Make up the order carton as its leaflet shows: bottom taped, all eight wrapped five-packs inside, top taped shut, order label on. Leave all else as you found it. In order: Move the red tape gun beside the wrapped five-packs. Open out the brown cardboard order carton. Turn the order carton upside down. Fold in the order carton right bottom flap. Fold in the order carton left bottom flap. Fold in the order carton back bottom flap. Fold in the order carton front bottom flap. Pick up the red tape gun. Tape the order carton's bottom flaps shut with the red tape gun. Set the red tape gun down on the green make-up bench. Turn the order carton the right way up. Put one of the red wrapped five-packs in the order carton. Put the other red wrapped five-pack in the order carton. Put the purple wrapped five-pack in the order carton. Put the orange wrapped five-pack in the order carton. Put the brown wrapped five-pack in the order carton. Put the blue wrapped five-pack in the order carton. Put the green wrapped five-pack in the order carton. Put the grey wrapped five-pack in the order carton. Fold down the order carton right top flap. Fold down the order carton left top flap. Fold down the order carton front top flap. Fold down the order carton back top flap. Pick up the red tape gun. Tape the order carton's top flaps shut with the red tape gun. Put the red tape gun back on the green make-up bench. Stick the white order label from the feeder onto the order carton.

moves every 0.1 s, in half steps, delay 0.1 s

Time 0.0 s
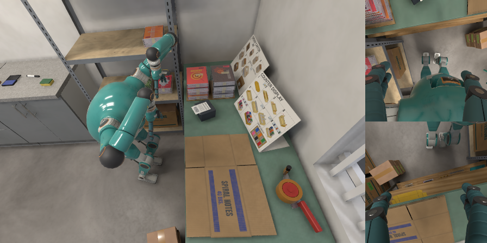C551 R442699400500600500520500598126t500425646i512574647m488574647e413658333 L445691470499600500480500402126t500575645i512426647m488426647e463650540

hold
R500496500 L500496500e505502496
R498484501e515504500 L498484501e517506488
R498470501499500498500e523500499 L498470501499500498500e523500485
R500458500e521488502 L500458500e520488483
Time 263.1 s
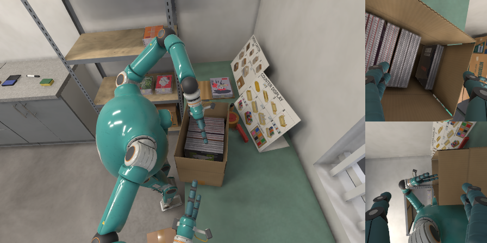C551 R493670301527500596500600500126t500425646i512574646m488574647e410693265 L507677375523590463510460409126t500581642i512421643m488421643e467607464

L525472621519468499500t500515488m500487491
L525476621518468496500t500505495
L523478622518468496500i500496497e456482542
L525478623517468498500t500500499e457484538
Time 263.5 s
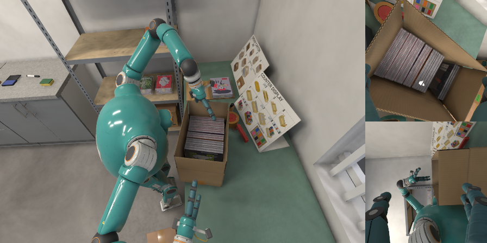C551 R493669301527500596500600500126t500425646i512574646m488574647e410693265 L512669402531593482532471410126t500602626i512402631m488398629e457602476

L527482621517466498500e463488531
L531494622517466498500e474496526
L538508620519466497500
L543522615519464497500
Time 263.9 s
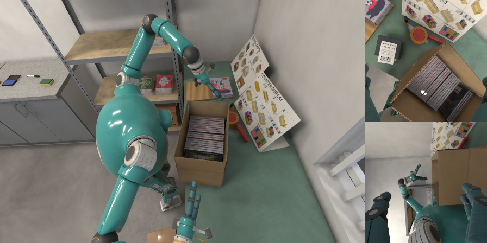C551 R493669301527500596500600500126t500425646i512574646m488574647e410693265 L518666430534594501554481418126t500602626i512400630m488399629e449599484

L548536613519464497500
L551540611518464496500
L551542609518466496500
L549542609519466497500e532520490
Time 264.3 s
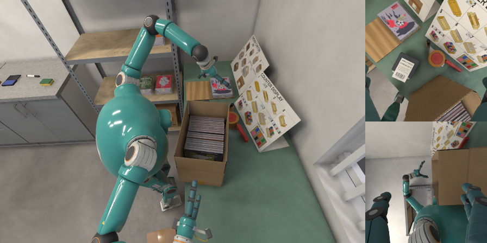C551 R493669301527500596500600500126t500425646i512574646m488574647e410693265 L528673455533592523574491433126t500602626i512400630m488399629e451603486

L549542609519464497500e539526488
L551542609518464496500e542534491
L551546609517466498500e548544490
L549544609518466496500e549548486
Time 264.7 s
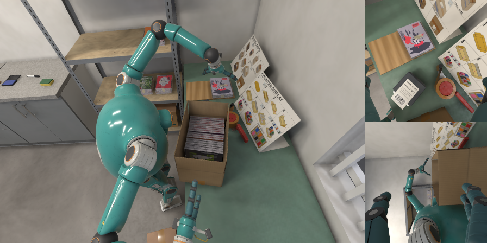C551 R493670301527500596500600500126t500425646i512574646m488574647e410693265 L538682480525587543589497454126t500602626i512400630m488399629e459609485

L544556607518466496500
L538566604518468496500e551578501
L525580598513476497500e543584516
L514590593511482499500
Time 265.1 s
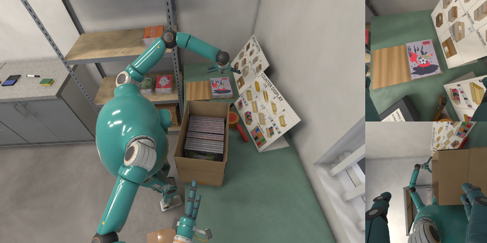C551 R493670301527500596500600500126t500425646i512574646m488574647e410693265 L547694504513580559597500478126t500602626i512400630m488399629e470622483

L506594586509484496500
L503600580509484498500e522596518
L501602579509484498500
L499598579507486498500
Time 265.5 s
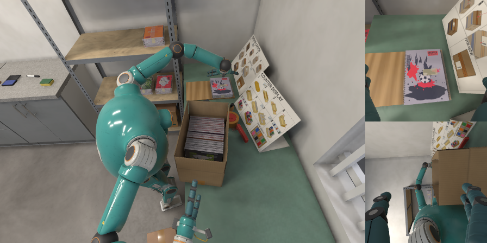C551 R493669301527500596500600500126t500425646i512574646m488574647e410693265 L548714523505575566600501491126t500602626i512400630m488399629e476641487

L500574560505490497500
L500548537504494499500
L500522516
hold
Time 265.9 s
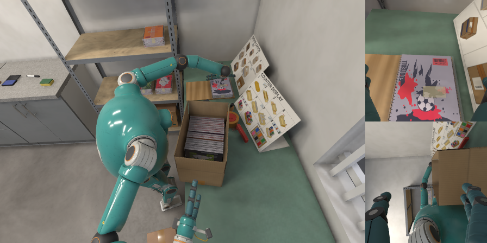C551 R493669301527500596500600500126t500425646i512574646m488574647e410693265 L548730537500572569600500500126t500602626i512400630m488399629e479659486

hold
L500500500500498500500
hold
L501500498500500500500
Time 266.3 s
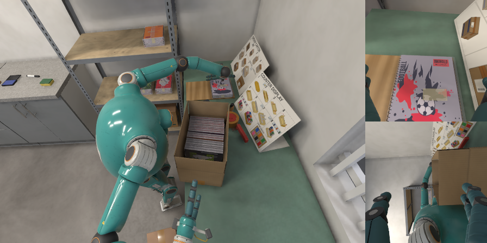C551 R493669301527500596500600500126t500425646i512574646m488574647e410693265 L548731537500572569600500500126t500602626i512400630m488399629e480660486

L500500500
L500504500498500499500
L500528494487500501500
L497554487477500500500
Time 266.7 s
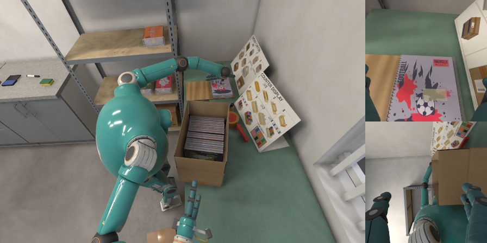C551 R493669301527500596500600500126t500425646i512574646m488574647e410693265 L548731537500572569600500500126t500602626i512400630m488399629e480661486

L497562487477500500500
L499556489482500499500
L500550494490500499500
L498542499
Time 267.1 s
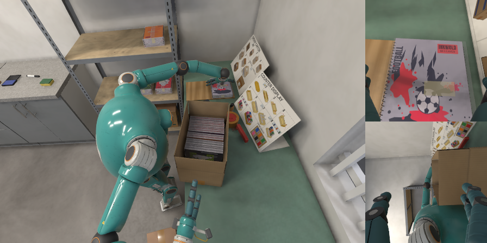C551 R493669301527500596500600500126t500425646i512574646m488574647e410693265 L547744534500582557600500500126t500602626i512400630m488399629e479669486

L496526499
L490510499498500499500
L467502499492500500500
L446502500487500501500
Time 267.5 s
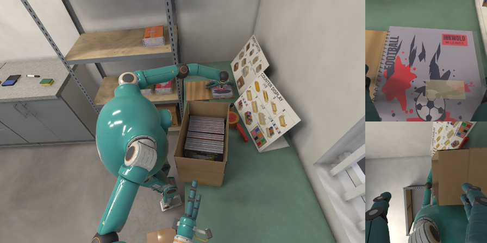C551 R493669301527500596500600500126t500425646i512574646m488574647e410693265 L547749534500583556600499500126t500602625i512400630m488399629e479672486

L434500501483500502500
L432500498481502501500
L435498497481502501500
L435498497481500501500
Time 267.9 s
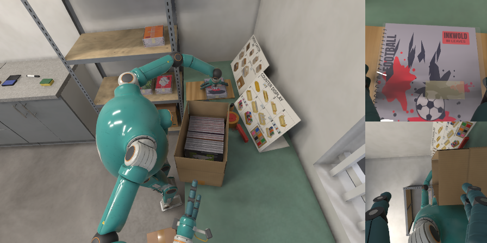C551 R493669301527500596500600500126t500425646i512574646m488574647e410693265 L532750533501590544600499500126t500602625i512400630m488399629e467657504

L436498499481500501500
L434500501481500501500e447470542
L436500499481500501500
L438500498481500501500
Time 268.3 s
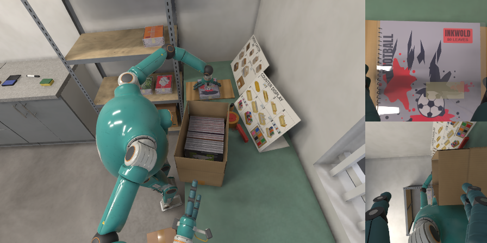C551 R493669301527500596500600500126t500425646i512574646m488574647e410693265 L520750532500594533600500500126t500602625i512400630m488399629e458652511

L461500498487500501500
L484500500
hold
hold
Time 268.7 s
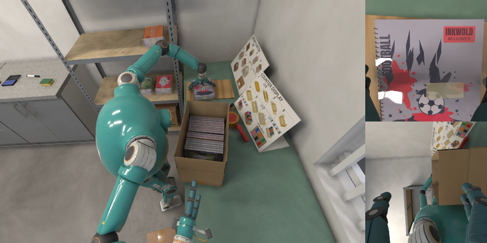C551 R493669301527500596500600500126t500425646i512574646m488574647e410693265 L511750531500597524600500500126t500602625i512400630m488399629e451650517

hold
hold
hold
L499500502
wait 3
L504500499 B500500501
R499500498500502500500 L511500497500502500500 B499499503
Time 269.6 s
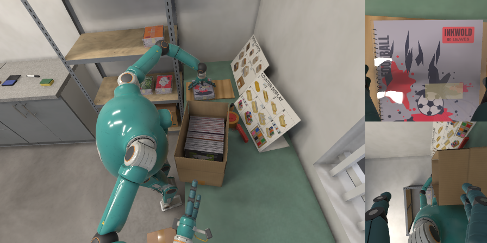C551 R493669301527500596500600500126t500425646i512574646m488574647e410693265 L511750532500597524600500500126t500602625i512400630m488399629e451650517

R495500495500504500500 L519502493 B497499507
R494500492500504500500 L528500489500504500500 B495499510
R490500491500506500500 L535498487500506500500 B494499513
R488500490500506500500 L542500485500506500500 B493499516
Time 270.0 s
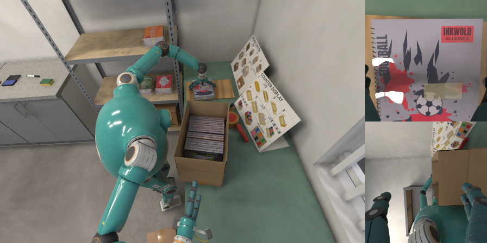C551 R493669301527500596500600500126t500425646i512574646m488574647e410693265 L512750532500597525600500500126t500602626i512400630m488399629e450651515

R488500490500508500500 L549502482500508500500 B493499519
R489500488500508500500 L554500481500508500500 B492498521
R489500488500508500500 L557498481501508498500 B491498521
R488500487500508500500 L558500480501510498500 B491498521
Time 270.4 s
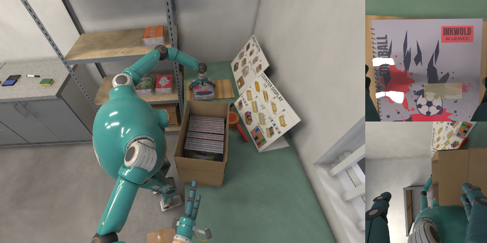C551 R493669301528500596500600500126t500425646i512574646m488574647e410694265 L512750532499597524600501500126t500602626i512400630m488399629e448655510

R486500486500508500500 L557500478500510500500 B491498521
R489500489500508500500 L553502480500508500500 B491498521
R491500490500508500500 L551500482500506500500 B492499520
R491500490500506500500 L543498486500506500500 B493499517
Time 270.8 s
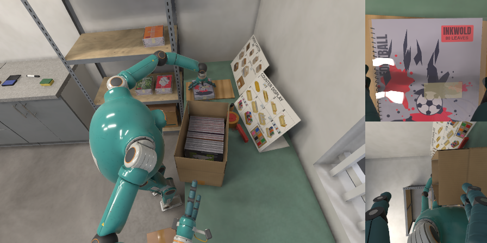C551 R493669301527500596500600500126t500425646i512574646m488574647e410694264 L512750532500597524600500500126t500602626i512400630m488399629e446660503

R492500492500506500500 L538502488500506500500 B494499514
R494500495 L528502491501504498500 B496499511
R495500496500502500500 L519500493501504498500 B497499508
R498500499500502500500 L512500499
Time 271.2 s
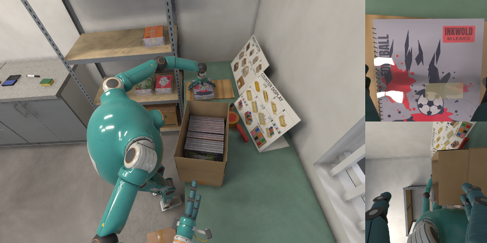C551 R493669301527500596500600500126t500425646i512574646m488574647e410694264 L511750532500597524600500501126t500602626i512400630m488399629e446665497

hold
hold
L500500500
hold
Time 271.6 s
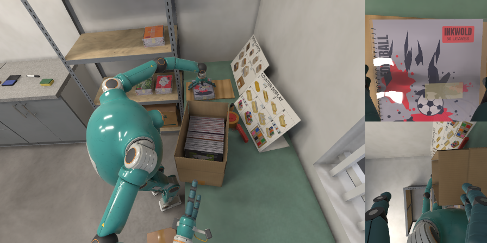C551 R493669301528500596500600500126t500425646i512574646m488574647e410694264 L511750532500597524600500500126t500602626i512400630m488399629e446666495

hold
hold
L499500493500496500500
L499498488500492500500
L498498486502492501500
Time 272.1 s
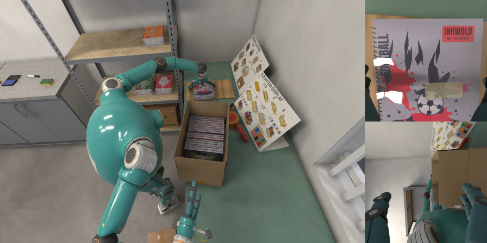C551 R493669301528500596500600500126t500425646i512574646m488574647e410694264 L511750531500597525600500502126t500602626i512400630m488399629e446665495

L498498486502492501500
L495500491
L487502496
L464502500497502501500
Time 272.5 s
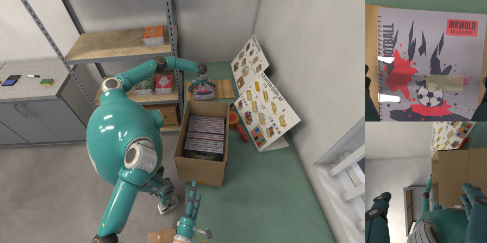C551 R493669301528500596500600500126t500425646i512574646m488574647e410694264 L511749528499597525600500506126t500602625i512400630m488399629e446664495

L442500501496502500500
L430500502496502500500
L428500501493504501500
L431500500493504501500
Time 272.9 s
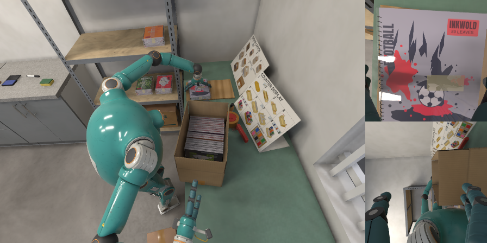C551 R493669301528500596500600500126t500425646i512574646m488574647e410694264 L499749528499597523600500505126t500602625i512400630m488399629e433656505

L431500500496504500500
L431500500496502500500
L436500500495502502500
L461500499496502500500
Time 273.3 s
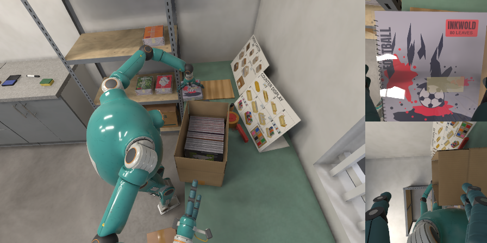C551 R493669301528500596500600500126t500425646i512574646m488574647e410694264 L486749528500598519600500503126t500602625i512400630m488399629e424652511

L485500499
hold
hold
L495482506500494491500i500505503m500505503
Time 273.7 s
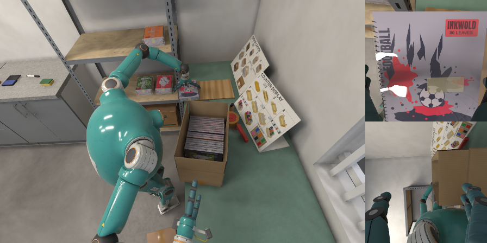C551 R493669301528500596500600500126t500425646i512574646m488574647e410694264 L481749527500598518600499502126t500602625i512400630m488399629e419650513

L488464510501488480500i500513508m500513508
L486458506502490472500i500513508m500513508
L486468497501496470500i500512508m500512508e436470513
L484480492502500468500i500512508m500511508
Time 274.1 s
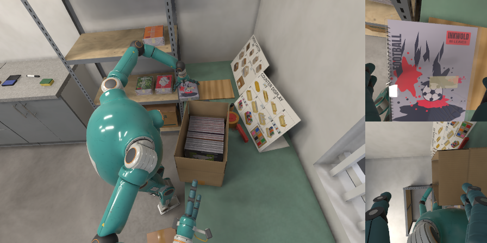C551 R493669301528500596500600500126t500425646i512574646m488574647e410694264 L479743529511598519599487508126t500602626i512409636m488408635e410646515

L482486487502500468500i500512508m500512508
L478492485502500468500i500512507m500513507
L478498487502500468500i500512504m500514505
L478502489501500470500i500513502m500512503
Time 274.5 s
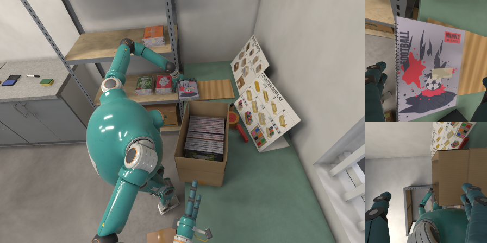C551 R493669301528500596500600500126t500425646i512574646m488574647e410694264 L476740526534592521593464508126t500602626i512422645m488421644e396643517

L478504494502500474500i500512501m500511501
L479508497502500477500i500512500m500512500
L479512497502500477500i500511500m500511500
L481516498502500479500i500511500m500511500
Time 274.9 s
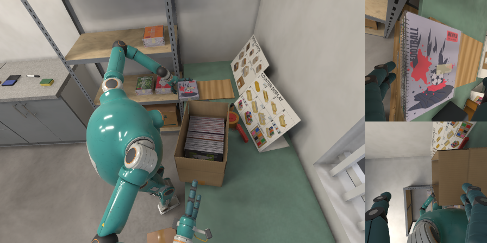C551 R493669301528500596500600500126t500425646i512574646m488574647e410694264 L472741524552582522584445507126t500602626i512437647m488436647e383647519

L485518499501500480500t500496503i500501500m500501500
L489518499500500482500t500488509i500506501m500507501e464538500
L491518500501502485500t500493507i500503500m500504500e462544499
L491516500501500489500t500491508m500504500e463550498
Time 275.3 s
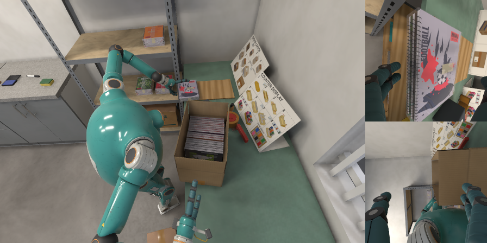C551 R493669301528500596500600500126t500425646i512574646m488574647e410694264 L469744523564574522575434507126t500598629i512445647m488444647e375654519

L491514500500500491500t500492506i500501499e458552495
L494514499502500492500t500484511e459556493
L495514502502500492500t500479510e462556491
L496514503501498494500t500474507e471552490
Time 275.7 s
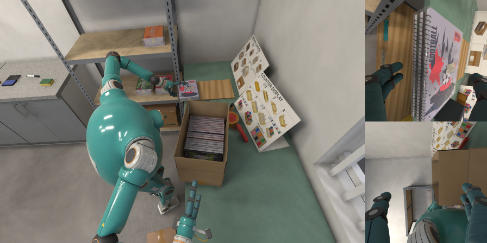C551 R493669301528500596500600500126t500425646i512574646m488574647e410694264 L467747523569569523570428506121t500587638i512449647m488448647e366665518

L498510504501498494500t500480503e478538491
L497510501t500485500e483526494
L499504502t500489500e491516496
Lt500491502i500508501m500508500
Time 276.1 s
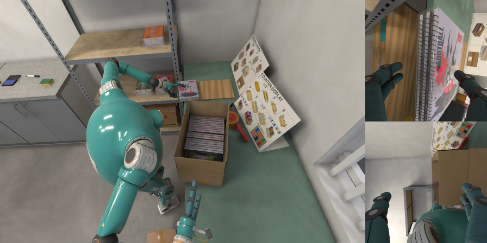C551 R493669301528500596500600500126t500425646i512574646m488574647e410694264 L466750524571566523567426506094t500559645i512449646m488448647e361674516

Lt500501500i500499500m500500499
Lt500499500i500501500m500501500
Lt500499499i500496500m500496500
Li500498500
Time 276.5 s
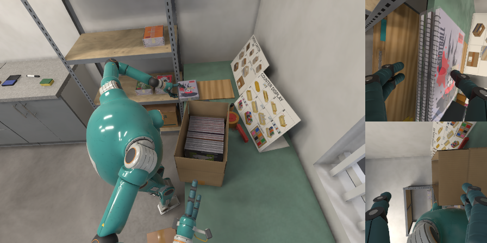C551 R493669301528500596500600500126t500425646i512574646m488574647e410694264 L467750524571566523567426506088t500554646i512450647m488450647e361674516

hold
L507500499t500493500i500507500m500507500
L524502501t500487500i500511500m500511500e513522502
L537504502i500511500m500511500e521536502
L538504503t500498500i500502500m500502500e522536500
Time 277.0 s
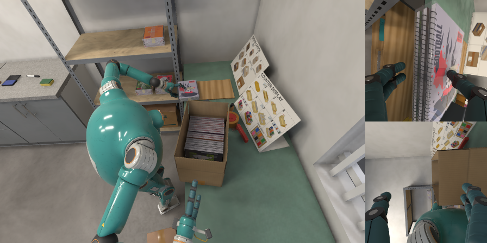C551 R493669301528500596500600500126t500425646i512574646m488574647e410694264 L470750524571566523567426506073t500546646i512456647m488456647e362676516

L530496503t500499500i500499500m500499500e518522500
L517482502
L506466501t500495500i500503500m500503500
L500454500t500493499i500506499m500506499
